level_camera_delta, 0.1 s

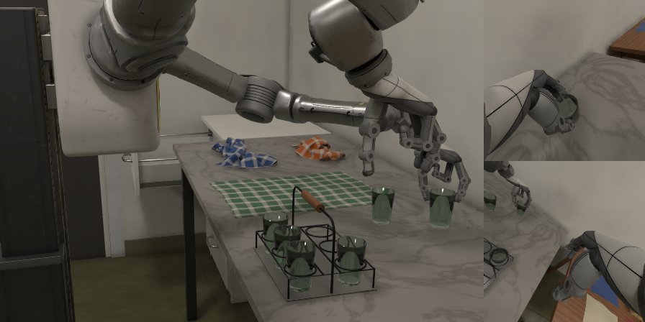R 231 219 783, -1 100 1, 96 0 28, 79, tips 11 4 134, 25 99 136, 7 98 135, -11 43 71. L 464 408 1182, -2 97 -25, -99 1 11, 48, tips 13 -19 134, 26 -83 136, 7 -83 135, -11 -45 61. Base. Camera 1319, 0 26 96, 100 0 0

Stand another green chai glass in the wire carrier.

R500500500500500500501t500500500i500500500m500500500r500500499 L467486483500514501485t501483497i499510498m500509498r500500499 B500500500
